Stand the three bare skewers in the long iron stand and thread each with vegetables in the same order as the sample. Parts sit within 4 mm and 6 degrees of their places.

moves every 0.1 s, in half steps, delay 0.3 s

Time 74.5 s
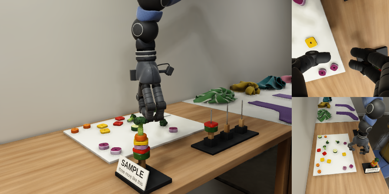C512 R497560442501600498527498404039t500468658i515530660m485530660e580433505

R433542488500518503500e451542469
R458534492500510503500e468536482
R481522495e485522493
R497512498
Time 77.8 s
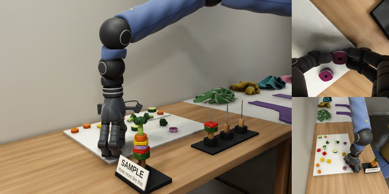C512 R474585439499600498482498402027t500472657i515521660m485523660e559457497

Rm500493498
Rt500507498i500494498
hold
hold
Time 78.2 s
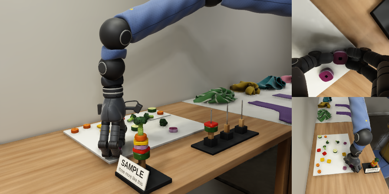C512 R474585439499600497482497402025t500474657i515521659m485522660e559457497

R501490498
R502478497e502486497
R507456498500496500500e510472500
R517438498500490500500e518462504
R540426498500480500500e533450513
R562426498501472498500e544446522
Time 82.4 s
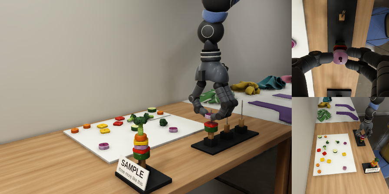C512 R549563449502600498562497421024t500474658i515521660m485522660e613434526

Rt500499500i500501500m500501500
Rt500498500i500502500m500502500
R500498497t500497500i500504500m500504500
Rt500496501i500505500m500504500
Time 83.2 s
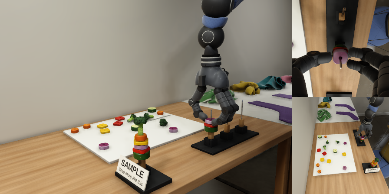C512 R550566449502600498561497421033t500470658i515526660m485526660e611436527

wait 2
R501486498
R501470498
R501446496
R495430496t500498501i500502500m500502500e528464494
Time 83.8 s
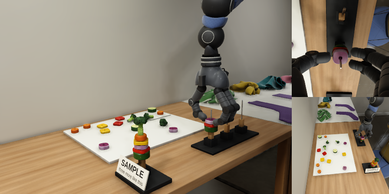C512 R550566449502600498561497421039t500468658i515530660m485530660e611436527

R467434507e513464487
R435450518t500499500e490476484
R412480525502498501500e466494481
R399504528e451508482
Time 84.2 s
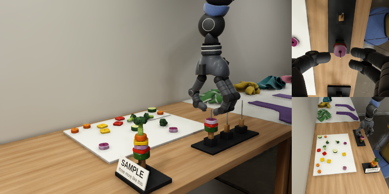C512 R549555449502600498562497421040t500468658i515531660m485530660e616430526

R398520529502496501500e441520481
R402526527503496502500e438524482
R405534527505496504500e438528482
R408540527503496505500e439530480
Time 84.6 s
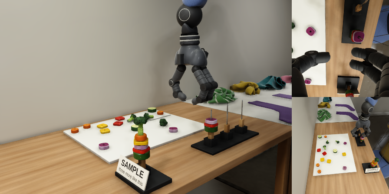C512 R531550455502600498562497422042t500467659i515532660m485532661e609427521

R409550525502494504500e438534479
R415556524503494502500e436542481
R431560520503494502500e447546486
R450558514502496504500e459544491
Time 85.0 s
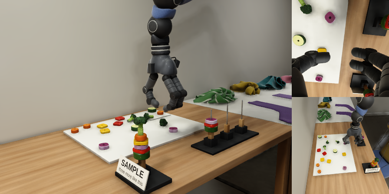C512 R509558462501600499565498424042t500467659i515532660m485532661e595432516

R474546507
R492530501
R501512496
hold
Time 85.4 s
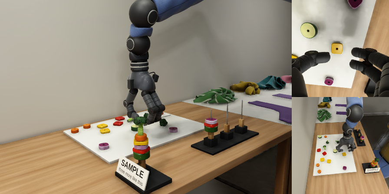C512 R493571467501600500568499427042t500467659i515532660m485532661e583440512

R501498496502500501500
hold
R501502498
R502514501500502500500
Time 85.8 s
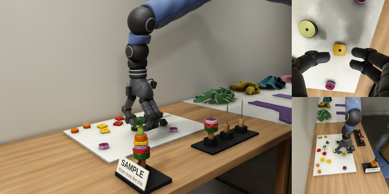C512 R492575467500600500568500427042t500467659i515532660m485532661e581443512

R502528501500504500500
R500534500
R500532497502502501500
R500524497
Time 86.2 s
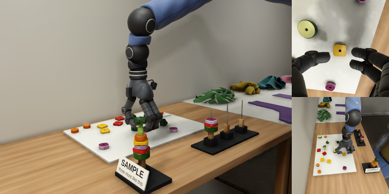C512 R492577467500600500568501426042t500467659i515532660m485532661e581444512

R501516498
R501506498
R501504498
Rt500506500i500496501m500496501
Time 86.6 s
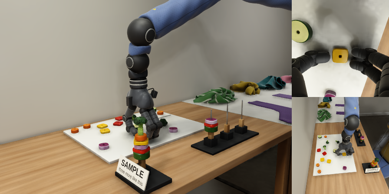C512 R492584467500600501566501425042t500467659i515532660m485532661e579449513

Ri500496501
Ri500496501m500496501
Rt500503500i500496501m500496501
Ri500496501m500496501
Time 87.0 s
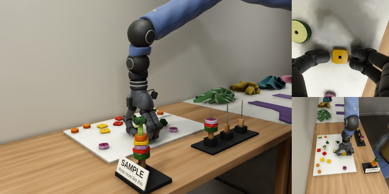C512 R492585467499600500566501425040t500468658i515531659m485531659e579449513

Rt500497500i500496501m500501501
Rt500500499i500499500m500499500
Rt500507496i500495498m500495498
Rt500514494i500492496m500490496
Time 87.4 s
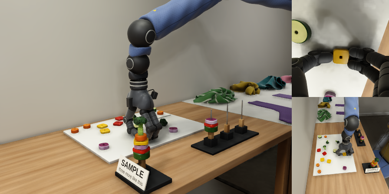C512 R492585467499600501566501425031t500473659i515527660m485526660e579449513

Rt500513494i500491496m500490496
Rt500513495i500489497m500489497
hold
Rm500488497
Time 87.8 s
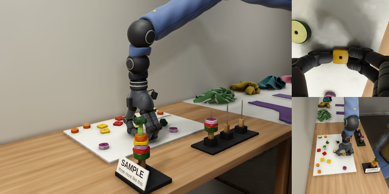C512 R492585467500600501566501425028t500474657i515525659m485525658e579450513

Rt500513494i500488496m500488496
hold
R501498498
R501488498
R508472493e508482499
R522452485500502500500e519470502
R543440475500504500500e529466508
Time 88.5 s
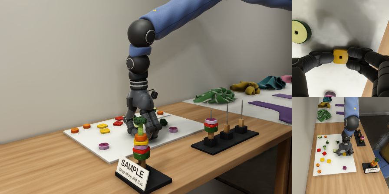C512 R492585467499600501566501425026t500475658i515524659m485524659e579449513

R559440467500504500500e537466514
R569440460500504500500e542466515
R575444460e543468513
R576448458500502497500e541470512
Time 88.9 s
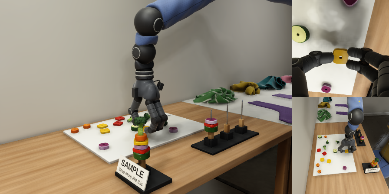C512 R499574464499600501565501424026t500475658i515524660m485524660e584443514

R579448458500504497500e543470511
R581450459e544472512
R581452459500502497500e544474512
R582456463e545474510
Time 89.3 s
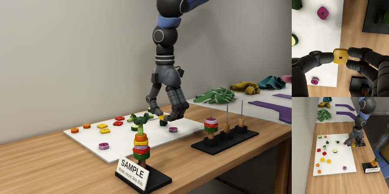C512 R516563455498600501563502422026t500475658i515524660m485524660e594434517

R586460466500502497500e547476512
R577470474e543484513
R554484486e533494513
R532496495
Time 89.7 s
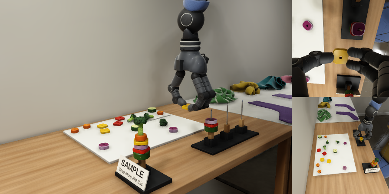C512 R534553447498600502562502421026t500475658i515524660m485524660e604427519

R517502501
R507502501
R503500500i500488495m500488495
hold
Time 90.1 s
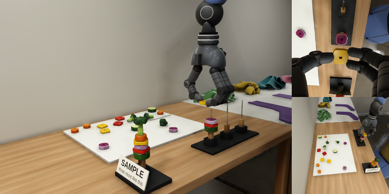C512 R545550445499600501561502421026t500475658i515524660m485524660e611424521

hold
hold
R512502507
R523506516
R522508515
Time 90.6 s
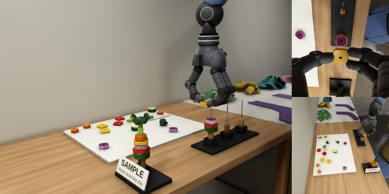C512 R545550446499600501561501421026t500475658i515524660m485524660e612425521

R512508507
R504510501
R501510498
R500508497
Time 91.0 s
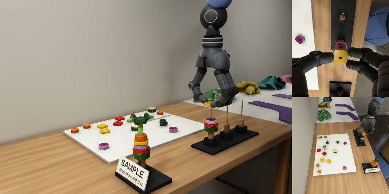C512 R549552449499600501561501421026t500475658i515524660m485524660e616427524

R500506497
R502508497
R502512497
R500524497e494516508
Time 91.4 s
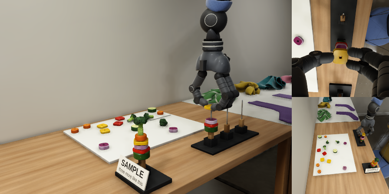C512 R549555449500600501561501421026t500475658i515524660m485524660e615428525

R500536497e488524509
R500530497e491522508
R501516498t500510496i500491496m500490496
Rt500503499i500497499m500497499
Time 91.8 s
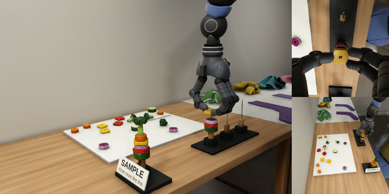C512 R549559449500600501561501421026t500475658i515524660m485524660e613430525

Rt500499500i500501500m500501500
Rt500498500i500502500m500502500
Rt500497499i500504500m500503500
Rt500496500i500504500m500504500
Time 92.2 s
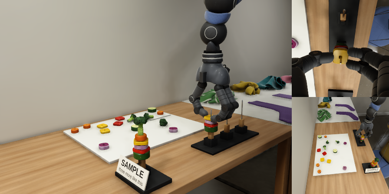C512 R549563449499600501561501421027t500474659i515524660m485524660e611433525

Rt500493500i500507500m500507500
Rt500495500i500505500
Rt500497500m500503500
hold
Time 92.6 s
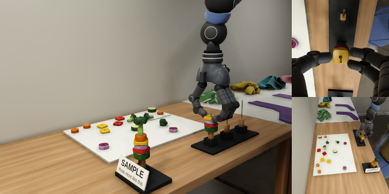C512 R549563449499600501561501421035t500470658i515528660m485528660e612433525

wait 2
R501486496
R501472496
R501454498
R498440506500504500500t500501500i500496500m500496500e536470500
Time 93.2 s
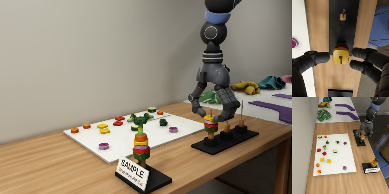C512 R549563449499600501561501421043t500466658i515532660m485532660e611433525

R486448534500522500500t500502500i500495500m500495500e545480507
R471462566499540502500t500505500e550498517
R465480587499554502500t500504500i500500499m500499500
R461492594500560500500t500507498i500497498m500497498
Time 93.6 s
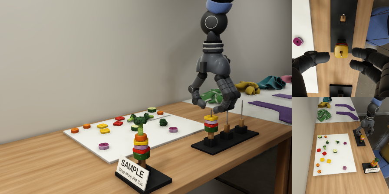C512 R549554450499600501560501420043t500466658i515532660m485531660e616428525

R460502596500562500500t500499500i500499500m500499500
R460508596502560501500t500503499i500496500m500496499e520530520
R462512597500560503500t500498501i500501501m500501501e518526516
R461514594500560503500t500500501i500501501m500501501
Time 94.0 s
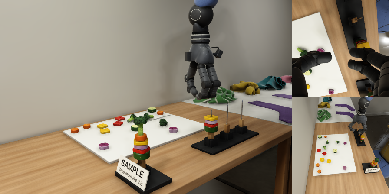C512 R541549468499600500526500403034t500471658i515528659m485527660e626430529

R461516594502560501500i500501501
R461520594502560501500
R461522594502558501500e494530511
R462524597502558501500e488530509
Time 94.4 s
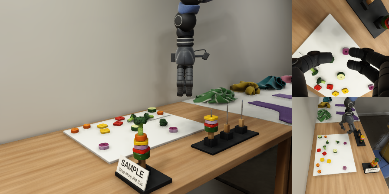C512 R532552490499600499480499402032t500472658i515527660m485526660e629436533

R463528593502556501500e484532508
R461530592500556503500
R461536589500556503500
R465540587502554501500
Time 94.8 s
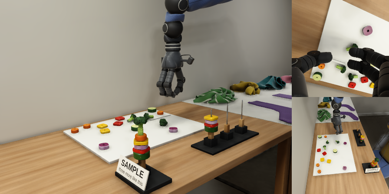C512 R524557513499600499439498421033t500471659i515527660m485527660e628442535

R469546575502546501500
R475546554502534501500e473536502
R486538527503518502500
R494524508503506502500
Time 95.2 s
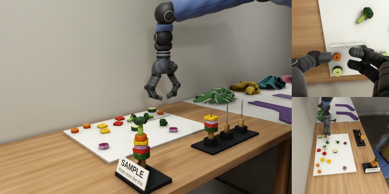C512 R515566533498600498412498453033t500471659i515527660m485527660e622451537

R500512497
R500502497
hold
hold
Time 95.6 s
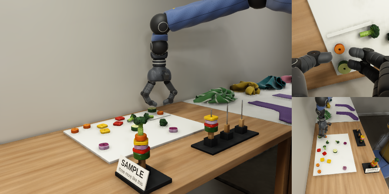C512 R512575542498600498405497469033t500471659i515527660m485527660e619456537

R503512492
R506528489
R505534494
R502532497
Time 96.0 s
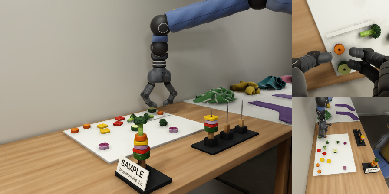C512 R512576542497600499405497469033t500471659i515527660m485527660e619457537

R500524497
R500516497
hold
hold
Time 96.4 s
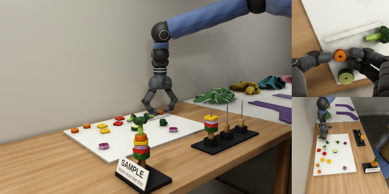C512 R513584541498600499405497469033t500471659i515527660m485527660e619461538

Rt500504501i500496500m500496500
Rt500505501i500495500m500495500
Ri500495500m500495500
R501502496t500503501i500495500m500495500
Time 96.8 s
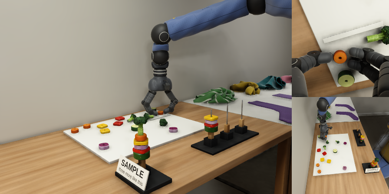C512 R512585541497600499405497469032t500472658i515527660m485527660e618462538

Ri500495500m500495500
Rt500502501i500495500m500495500
Rt500499500i500499500m500499500
Rt500501499i500499499m500498499
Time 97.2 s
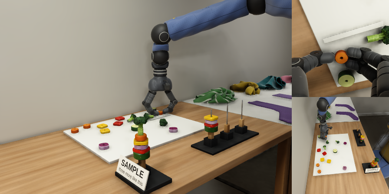C512 R513585541498600499405497469022t500477658i515521660m485521660e618462538

Rt500504498i500497498m500497498
Rt500505498m500496498
Rt500506498i500495498m500495498
hold
hold
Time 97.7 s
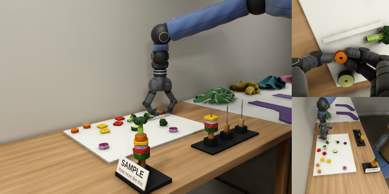C512 R512585541497600499405497469020t500476657i515519660m485519660e618462538

R502488497
R502474494500498500500e498486496
R506456477500490500500
R513442454501480498500
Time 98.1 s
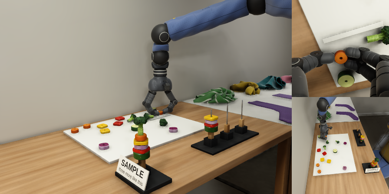C512 R512585541497600499405497469019t500477657i515519659m485519660e618462538

R520440432501464498500
R522446413501452498500
R527454401500446497500e509462492
R528458400500444497500e503462490
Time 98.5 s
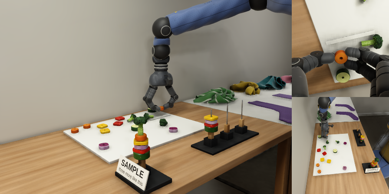C512 R514577536497600499408497461019t500478657i515519660m485519660e620457538

R528462400500444497500e505466491
R529464398500442497500e499470489
R529466398498442499500e497472488
R528468397497442498500
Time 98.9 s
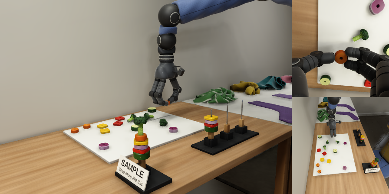C512 R519567516498600500430498429019t500478657i515519660m485519660e623447536

R529470395498442496500
R532470395500440497500
R532472395498440499500e486470482
R530474397497440498500e482470481
